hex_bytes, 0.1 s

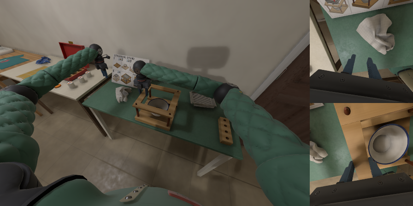R -84 511 600, 3 100 0, 93 -2 -36, 42. L -433 480 807, 0 100 0, 72 0 -69, 35. Base. Camera 682, 0 71 70, 100 0 0

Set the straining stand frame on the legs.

8028028098137FA800B62800800800800800800AED800800800
